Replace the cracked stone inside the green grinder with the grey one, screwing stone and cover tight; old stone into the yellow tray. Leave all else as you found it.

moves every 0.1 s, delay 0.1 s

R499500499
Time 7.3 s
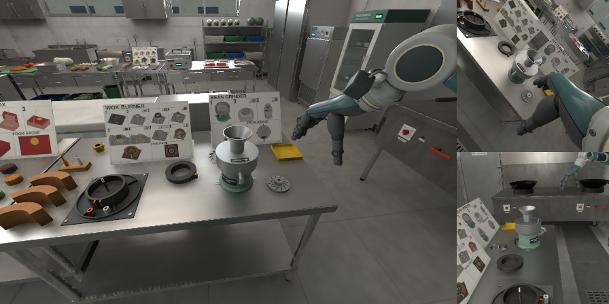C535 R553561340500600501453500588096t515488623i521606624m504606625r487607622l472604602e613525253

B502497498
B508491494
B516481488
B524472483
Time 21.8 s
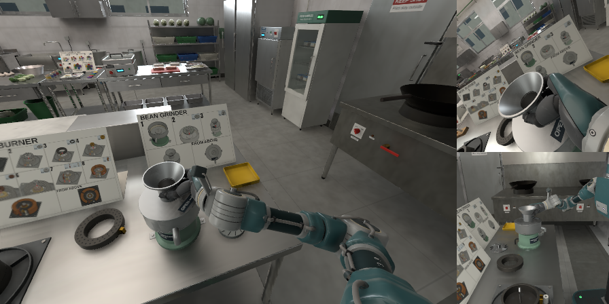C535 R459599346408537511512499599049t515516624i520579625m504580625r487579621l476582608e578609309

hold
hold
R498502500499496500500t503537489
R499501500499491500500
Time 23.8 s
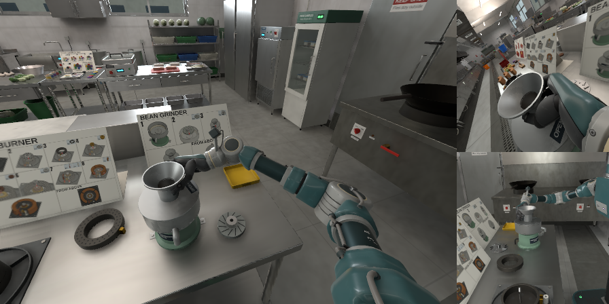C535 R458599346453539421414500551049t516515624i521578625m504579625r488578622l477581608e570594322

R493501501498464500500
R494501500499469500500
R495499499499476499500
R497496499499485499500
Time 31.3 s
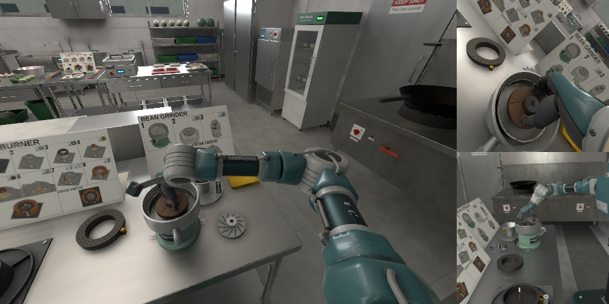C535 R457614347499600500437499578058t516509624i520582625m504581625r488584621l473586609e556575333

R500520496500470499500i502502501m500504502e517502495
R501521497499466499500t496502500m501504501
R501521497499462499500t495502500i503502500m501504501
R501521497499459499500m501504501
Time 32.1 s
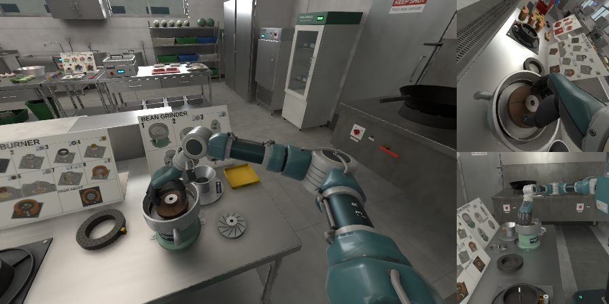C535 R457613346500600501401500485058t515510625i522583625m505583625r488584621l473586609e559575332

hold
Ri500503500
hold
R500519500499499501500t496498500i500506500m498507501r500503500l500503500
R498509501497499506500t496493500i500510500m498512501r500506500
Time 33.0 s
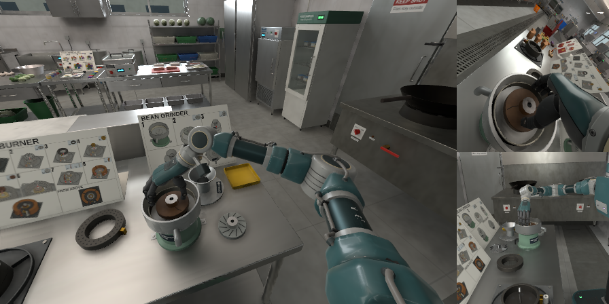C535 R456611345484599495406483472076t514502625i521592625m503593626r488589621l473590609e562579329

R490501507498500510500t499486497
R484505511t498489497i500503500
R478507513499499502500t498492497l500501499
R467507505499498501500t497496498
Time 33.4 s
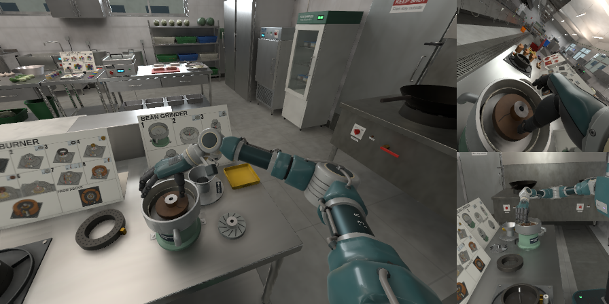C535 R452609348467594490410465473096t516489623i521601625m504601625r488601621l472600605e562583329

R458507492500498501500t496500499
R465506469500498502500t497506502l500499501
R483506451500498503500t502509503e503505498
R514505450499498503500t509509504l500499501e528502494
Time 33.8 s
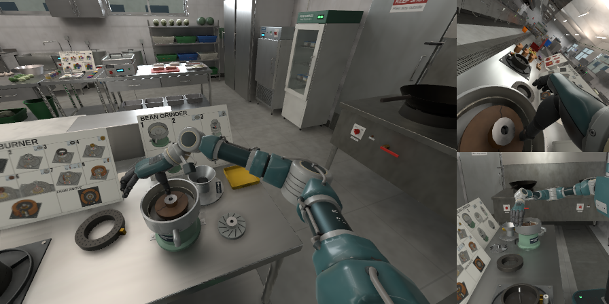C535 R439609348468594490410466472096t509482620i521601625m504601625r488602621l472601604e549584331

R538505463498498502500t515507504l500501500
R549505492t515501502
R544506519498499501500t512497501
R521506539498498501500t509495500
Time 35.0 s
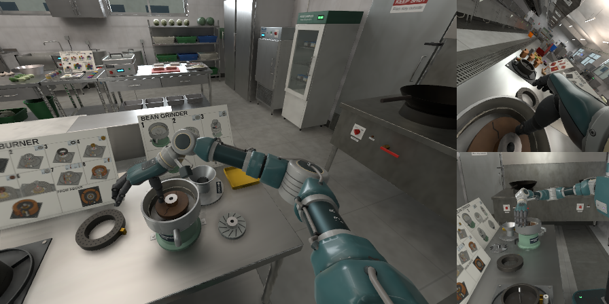C535 R438608338469594487413467464096t517488623i521601625m504601625r488602621l473599605e550583331

R549506496498498502500t502507502
R538506523498498502500t506503501
R518506541498498501500t507496500
R488506544498498501500t505493499e472502508
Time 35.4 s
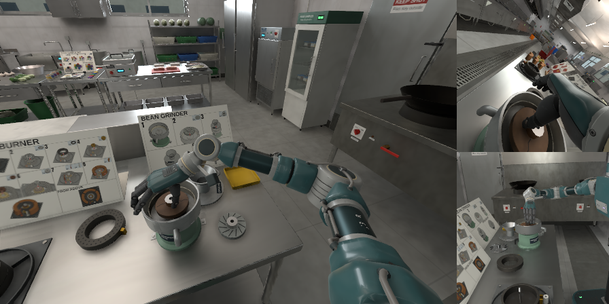C535 R453608334468594487414466462084t509502625i521601625m504601625r488602621l473599605e565584328

R465506534499498501500
R452506507500498501500
R454507480500498501500t493497499
R475506459500498501500t490498499
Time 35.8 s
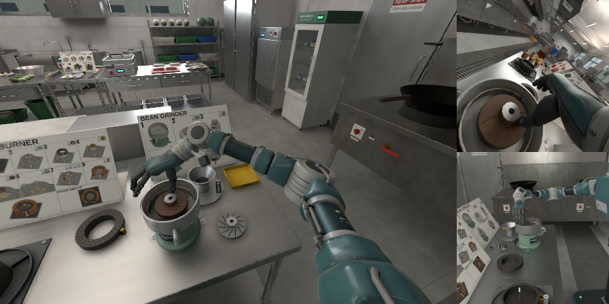C535 R444608349469594484415465460088t523499625i521601625m504601625r488602621l473599605e549583331

R499507450500497502500t488503500e518506496
R525506458t492507501e538505492
R543506475499498503500e548505488
R545505504498498502500t506503502
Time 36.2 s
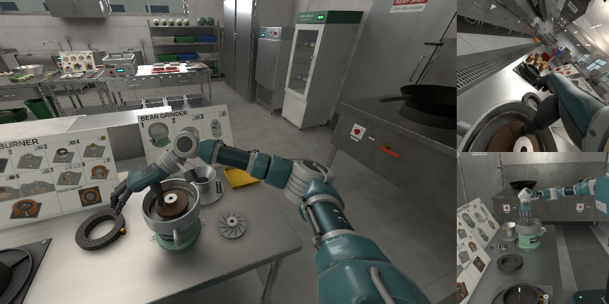C535 R440608334470594485416466458095t508491623i521601625m504601625r488602621l473599605e553583331

R536505529498498501500t509497501
R509505544498498501500t508493500
R484505545499498501500t503491499
R460505526t498492499e453500511
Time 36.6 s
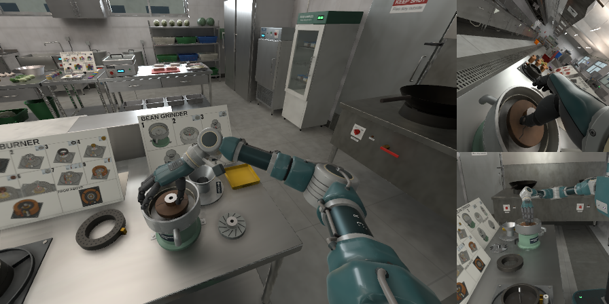C535 R455608342469594484417465456083t519504626i521601625m504601625r488602621l473599605e560584329

R450504501500498500500t494495499e455499508
R458504473500497501500t491499500e473503503
R477503454500497502500t490505501
R507502451t489509501
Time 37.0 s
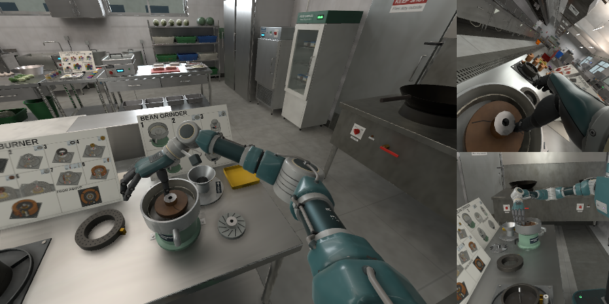C535 R440607344471594482418466454096t522488623i521601625m504601625r488602621l473599605e544582332

R531500461499498503500t494510502
R545497486499498502500
R544495510499498502500t503501501e536499491
R529494525497499504500t504498500e518499495
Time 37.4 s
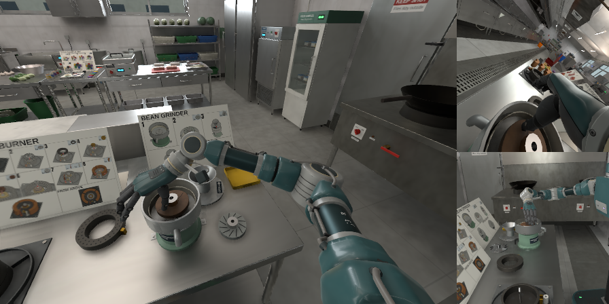C535 R449607330470594482420465452088t510498625i521601625m504601625r488602621l473599605e558584329

R513495527496499506500t504500500i500497500m500497500r500497500l500497501e503503498
R501496523497499504500t503506500i500492500m500491500r500491500l500493503
R496497516t502510500i500489500m500487500r500488500l500489504
R496501509502500496500t501509499i500489499m500488500r500488500l499494502
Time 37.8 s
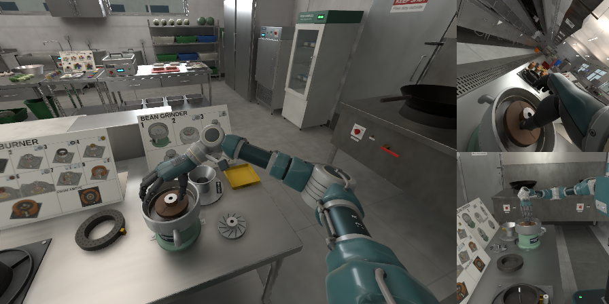C535 R457606341464591478423458452083t514499625i521597626m504597625r488598621l473594607e561585328

R499504504506500491500t500498499i500495500m500499500r500495500l499497500
R500507500509500486500t500505500i500500501m500501500l499504499
R501509499512500482500t501521499i500490500m500493500r500497500l499502499
R502509499513500480500t501533496i500483499m500488499r500494500l499499499
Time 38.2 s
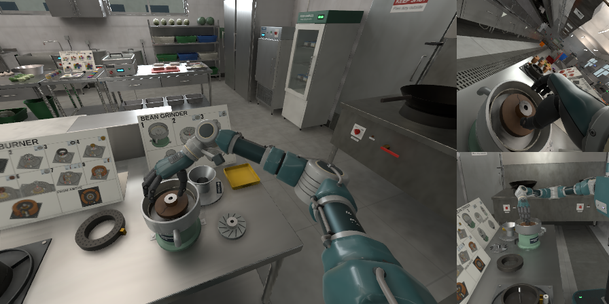C535 R456607344472594482420467450070t515504624i521588625m504589625r488587621l473584611e557582330

R503508500512500481500t499499500i500500499m500497500r500495500l500499499e487481506
R501505499507500488500i500502500m500498500r500496500l500498499e490488504
R499502498503500496500t500495501i500497500m500498501e495495502
R500501498t500499500i500488500m500491500r500493500l500493500
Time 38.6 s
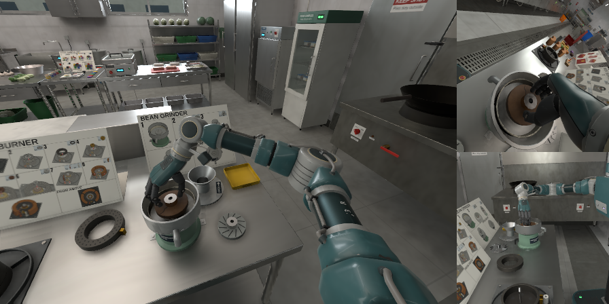C535 R458611345500600499415499447052t515515624i521581625m504582625r488582621l472584609e552574332

R501501498t501500500i500488500m500488500r500488500l500489500
Rt500498500i500488500m500488500r500488500l500487500
R499501499i500501500m500488500r500488500l500488500
R500502499t500505500i500498499m500502500r500495500l500495500
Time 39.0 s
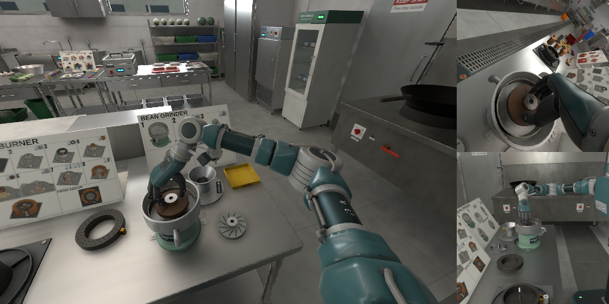C535 R459611345500600500415500447042t515514625i521570626m504571625r488572622l472575609e552574332

Rt501517498i500493498m500501499
R500501499t502529494i499485496m500498498
Rt502530491i499483495m500494497
Rt502523493m501496498
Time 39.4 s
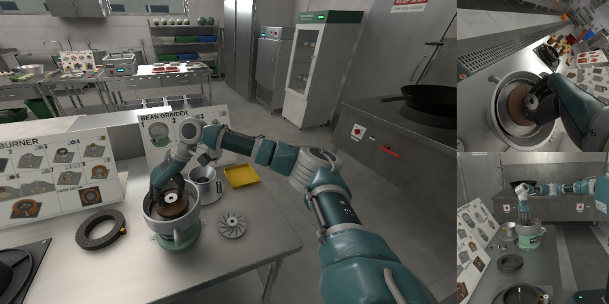C535 R459612345500600500415500447032t515522624i521570625m504568625r488565622l472567609e553574332

Rt503526492i499478494m501492498r500498500l500498500
Rt504530490i499476493m501490498r500495500l500495500
R500497498t504531489i499475492
R500494499t504533488i499475492m500490497r500496500l500496500
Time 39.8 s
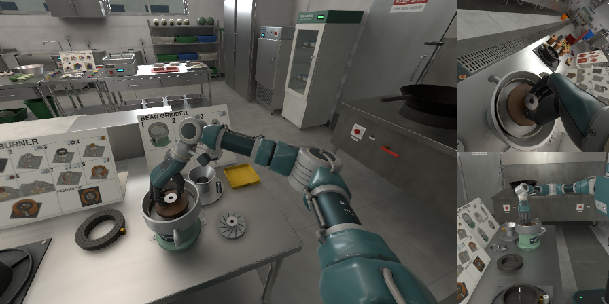C535 R458612345499600500415499447029t515523624i521569626m504566625r488562622l472564609e552574332

R500492499
R500490499
R500492498
hold
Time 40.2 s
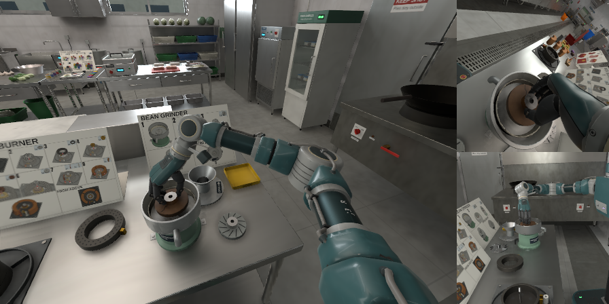C535 R459609345500600500415500447028t515524624i522569626m503566625r488559622l472561609e553574332

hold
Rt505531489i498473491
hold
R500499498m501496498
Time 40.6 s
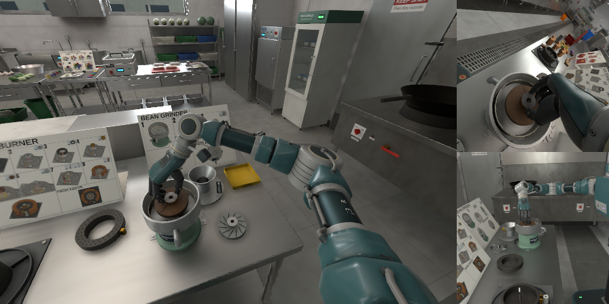C535 R458608345499600500415499448024t512526623i520569626m504561624r488559622l472561609e553573332

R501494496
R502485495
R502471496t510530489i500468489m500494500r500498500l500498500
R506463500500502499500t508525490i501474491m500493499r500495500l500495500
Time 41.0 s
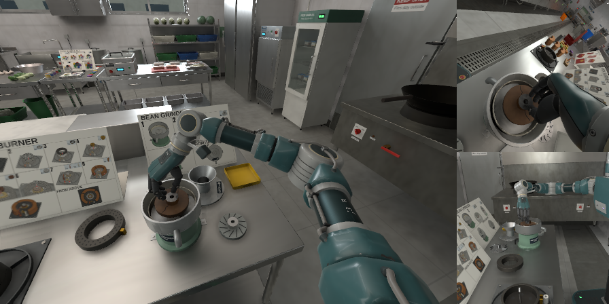C535 R459604345499600500415499447000t515544618i520556623m504558622r488559622l472561609e553572332

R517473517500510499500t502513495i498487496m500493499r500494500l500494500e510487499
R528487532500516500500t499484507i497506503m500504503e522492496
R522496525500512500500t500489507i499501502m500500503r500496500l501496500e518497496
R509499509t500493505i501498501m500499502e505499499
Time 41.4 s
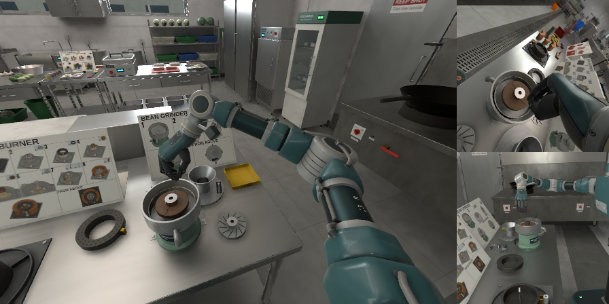C535 R467595354500600500408500461000t515542621i520554625m504555624r488553622l472555609e557567332

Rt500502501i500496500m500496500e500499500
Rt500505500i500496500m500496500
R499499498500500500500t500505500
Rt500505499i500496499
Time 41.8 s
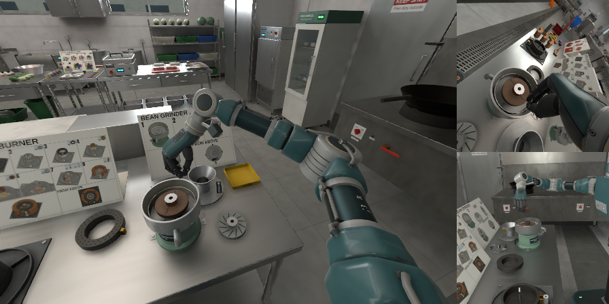C535 R467595355500600500407500462000t515540624i521552626m504551625r488551622l473553609e559566331

Rt502516494i499490496m500496498
R498500496500504500500t501509496i499498499m500502499r499505501l499505501
R495501492500511500500t501488500i501517502m499519502r499519502l497515503
R492501488500519500500t500470502i501527501m499529502r500529501l499530501
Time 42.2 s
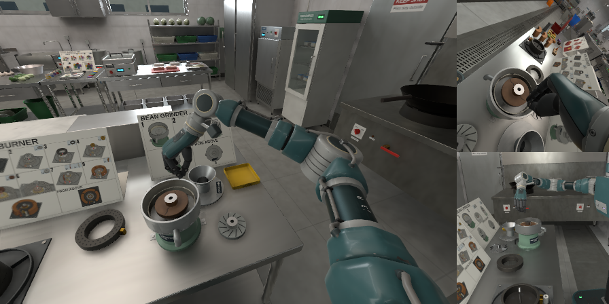C535 R467595354500600499406500466000t515543623i521553626m504552625r487554622l472556610e559566331

R489502485500526500500t500466501i500530499m500529500r501528499l501527499
R487502484501529500500t500477500i499518498
R487502483501529500500i499509498m501508498l501507498
R488504484500528500500m500503500r500502499
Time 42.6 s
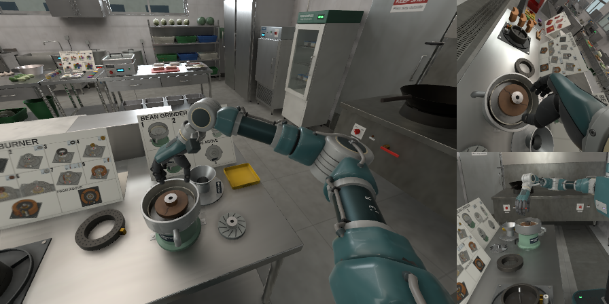C535 R462596349500600500400500503058t515510625i521583626m504584626r488585622l472586610e563565330

R490506487500526500500i500502500e499494501
R493509490500521500500e498496501
R496512493500516500500e499499501
R498513496500511500500
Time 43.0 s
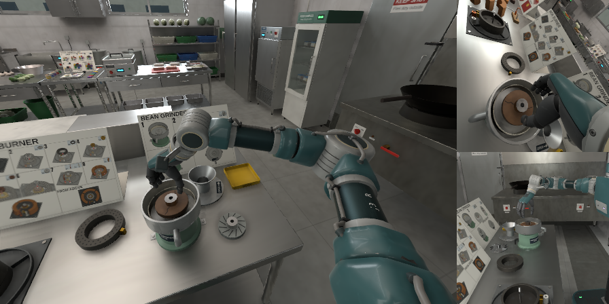C535 R459599345500600500407500537062t515508624i521586625m504586626r488586621l472588609e563563330

R499512498500508500500
R500509498500505500500
hold
R499500499500501500500
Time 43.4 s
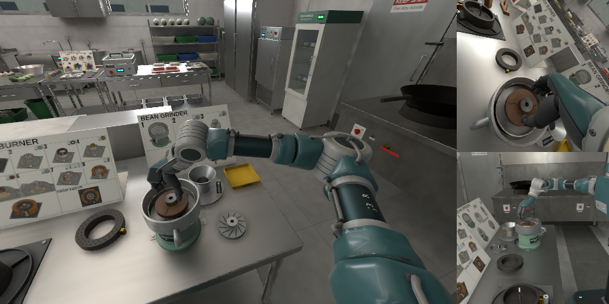C535 R459604344500600500412500547062t515508624i521586625m504586626r488586621l472588609e562564330

hold
Rt500501500i500499500m500499500r500499500l501499500
R500505498t500502500r500496500l501497500
R500513499t500509500i500495500m500497499l500497500
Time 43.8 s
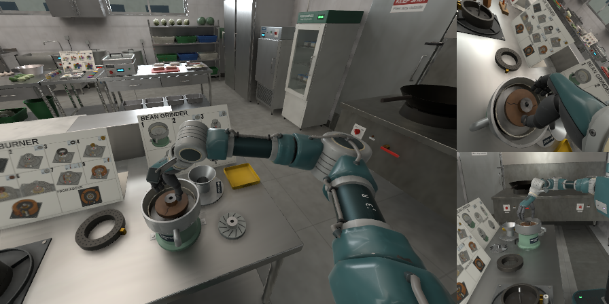C535 R458604344500600500412500547062t515509624i521585625m504585626r488585621l473587609e562564331

R500518499t500503500i500497500
R500516500t500507500i500496500m500497500r500495500l500495500
R500511499t500499500i500499500m500500501r500498500l500497500
R500505499t500504500i500494500m500495500r500495500l500495500
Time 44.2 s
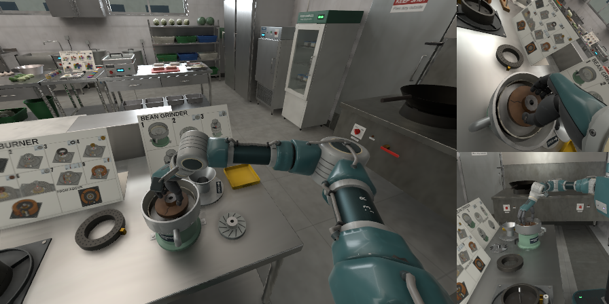C535 R458610345500600500412500547053t515514625i521581625m504582625r488581621l472583609e563567330

Rt500509500i500489500m500489500r500491500l500492500
R499501498t500511500i500488500m500488500r500488500l500488500
Rt500511500i500488500m500488500r500488500l500488500
R500501498t500499500i500489500m500488500r500490500l500490500
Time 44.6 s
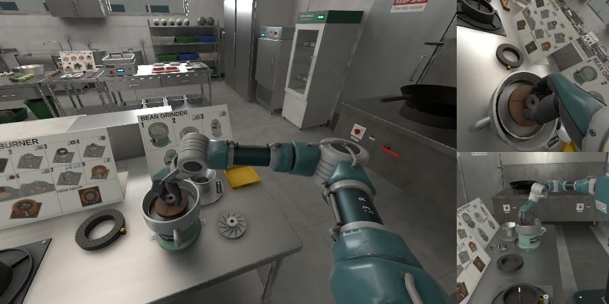C535 R458612345500600500412500547034t515522625i521570626m504571626r488569622l472571609e563568330

Rt501508498i500496499m500500499r500498500l500499500
R500502498t502519495i500492497m501500498
Rt502527492i499490496m501499498
Rm500497498
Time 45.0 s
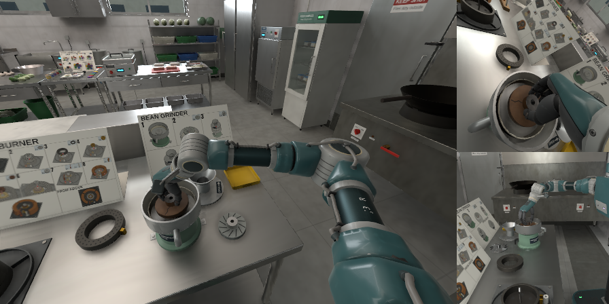C535 R458612345500600500412500547031t515523624i521569626m504569625r488565622l472567609e563568330

Rt502524493i499485496m500493498r500498500l500497500
R499499499i499484496
R499496499
R499493499
R499490499
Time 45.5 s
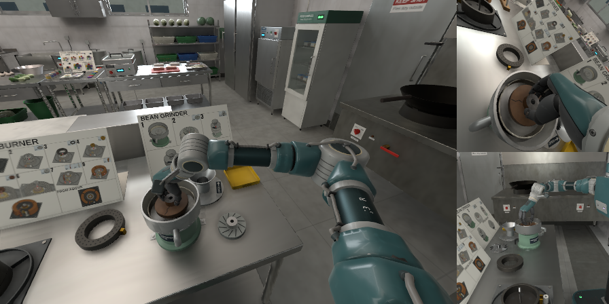C535 R459612345500600500412500547030t515524624i521569626m504569625r488563622l472565609e563568330

R499489499
hold
hold
hold
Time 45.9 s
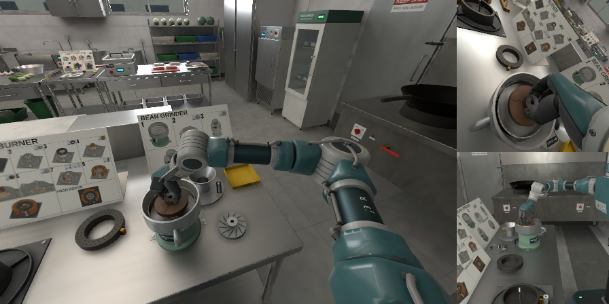C535 R459610344500600500412500547030t515524624i521569626m504569625r488563622l472565609e563567330

R500493499
R500484499
R501471500
R504463504
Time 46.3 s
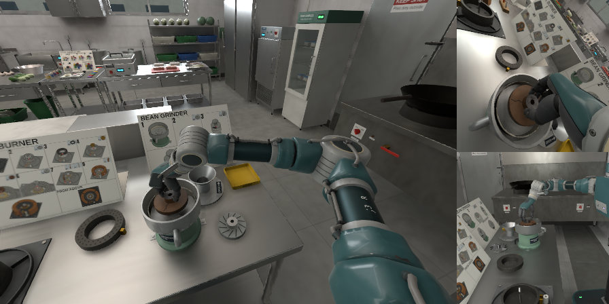C535 R459607345500600500412500547030t515524624i521569626m504569625r488563622l472565609e563566330

R517470519e512487495
R530485534e522495492
R538496542e525500490
R539500543500501500500
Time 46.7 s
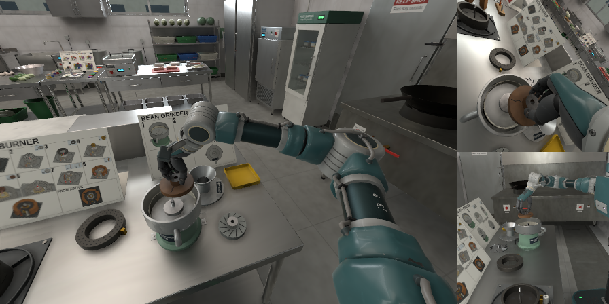C535 R464596350500600500412500547030t515524624i521569626m504569625r488563622l472565609e568562329

R539501543
R538501543
R539500543
R539500543501501500500
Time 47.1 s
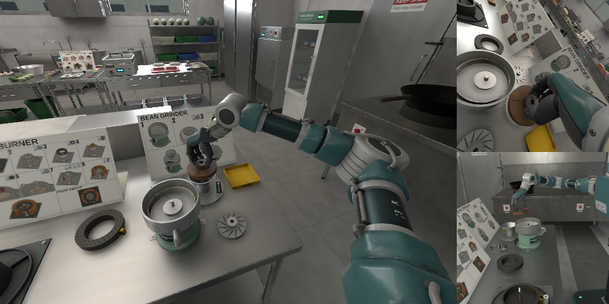C535 R482596372500600500412500548030t515524624i521569626m504569625r488563622l472565609e576563325

R539501543
R539501543e500498501
R538502543
R538504542501501499500
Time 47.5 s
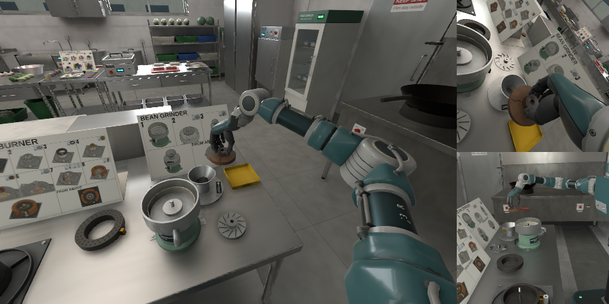C535 R497597388500600500413500548030t515524624i521569626m504569625r488563622l472565609e578564324

R535515538
R531527533
R522541523t504524493
R512550513
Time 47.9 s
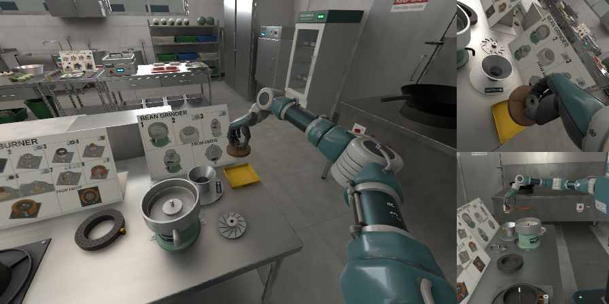C535 R514604408500600500413500549030t515524624i521569626m504569625r488563622l472565609e573566326

R505554504
R501551499e494520500
R500539497e495514500
R499524497t501523493
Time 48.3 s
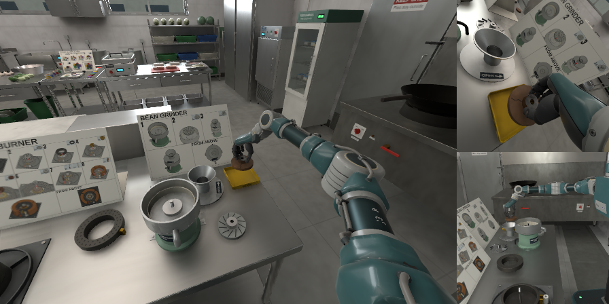C535 R518627411500600500413500549030t517525624i521570626m504569625r488563622l472565609e571575326

R499509498
R499501498
hold
hold
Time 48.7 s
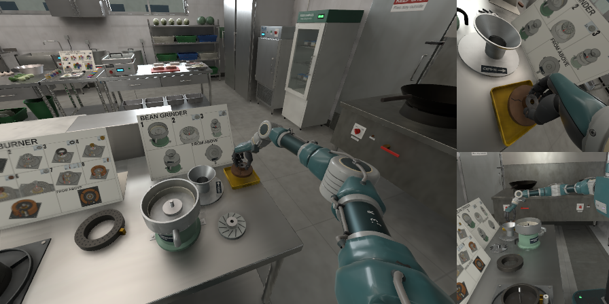C535 R518634411500600500413500549030t516525624i521570626m504569625r488563622l472565609e570578326

hold
hold
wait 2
R499503497
R499511496
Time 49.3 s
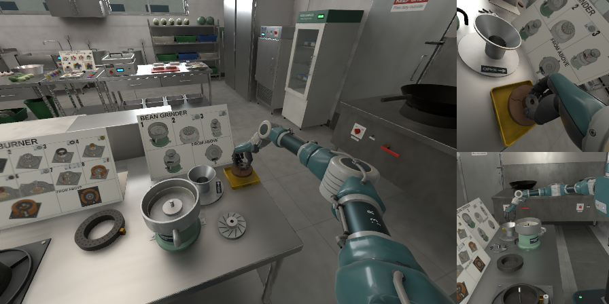C535 R518634411500600500413500549030t516525624i521570626m504569625r488563622l472565609e570578326

R499516496
R500515496
R500512497t500523493
R500508498
